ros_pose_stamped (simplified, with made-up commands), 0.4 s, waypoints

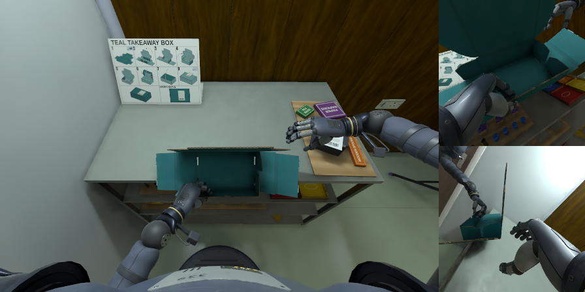R 486 -271 948, 5 53 -84, 7 84 54, 71, tips 15 3 124, 22 90 125, 4 89 125, -13 89 121, -27 90 109. L 359 42 815, 34 -49 -80, -87 16 -46, 0, tips 16 -40 124, 21 -52 125, 6 -52 125, -12 -50 121, -27 -49 109. Base. Head 0 54. Camera 122 0 1438, 59 0 -81, 0 -100 0
right_pose: {position: {x: 0.4864, y: -0.2712, z: 0.9481}, orientation: {x: 0.041, y: 0.959, z: 0.279, w: 0.014}}
right_gripper: {position: 0.0714}
right_thumb: {thumb_x: 0.0148, thumb_y: 0.0031, thumb_z: 0.1242}
right_index: {index_x: 0.0216, index_y: 0.0901, index_z: 0.1255}
right_middle: {middle_x: 0.0035, middle_y: 0.0890, middle_z: 0.1252}
right_ring: {ring_x: -0.0126, ring_y: 0.0895, ring_z: 0.1214}
right_little: {little_x: -0.0271, little_y: 0.0899, little_z: 0.1089}
left_pose: {position: {x: 0.3595, y: 0.0419, z: 0.8151}, orientation: {x: 0.567, y: -0.762, z: 0.313, w: 0.011}}
left_gripper: {position: 0.0000}
left_thumb: {thumb_x: 0.0156, thumb_y: -0.0398, thumb_z: 0.1240}
left_index: {index_x: 0.0210, index_y: -0.0521, index_z: 0.1249}
left_middle: {middle_x: 0.0057, middle_y: -0.0521, middle_z: 0.1248}
left_ring: {ring_x: -0.0123, ring_y: -0.0504, ring_z: 0.1213}
left_little: {little_x: -0.0271, little_y: -0.0485, little_z: 0.1087}
base: {forward: 0.0000, left: 0.0000, turn_left: 0.000}
head: {pan: 0.000, tilt: 0.943}

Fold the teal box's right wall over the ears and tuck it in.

right_pose: {position: {x: 0.4564, y: -0.3012, z: 0.9081}, orientation: {x: -0.021, y: 0.942, z: 0.310, w: 0.128}}
right_gripper: {position: 0.0704}
right_thumb: {thumb_x: 0.0149, thumb_y: 0.0032, thumb_z: 0.1242}
right_index: {index_x: 0.0212, index_y: 0.0895, index_z: 0.1253}
right_middle: {middle_x: 0.0036, middle_y: 0.0892, middle_z: 0.1252}
right_ring: {ring_x: -0.0129, ring_y: 0.0890, ring_z: 0.1218}
right_little: {little_x: -0.0272, little_y: 0.0919, little_z: 0.1080}
left_pose: {position: {x: 0.3621, y: 0.0410, z: 0.8121}, orientation: {x: 0.568, y: -0.763, z: 0.309, w: 0.013}}
left_thumb: {thumb_x: 0.0197, thumb_y: -0.0789, thumb_z: 0.1010}
left_index: {index_x: 0.0193, index_y: -0.0320, index_z: 0.1143}
left_middle: {middle_x: 0.0051, middle_y: -0.0411, middle_z: 0.1195}
left_ring: {ring_x: -0.0117, ring_y: -0.0456, ring_z: 0.1195}
left_little: {little_x: -0.0261, little_y: -0.0474, little_z: 0.1080}
base: {forward: 0.0000, left: 0.0000, turn_left: 0.001}
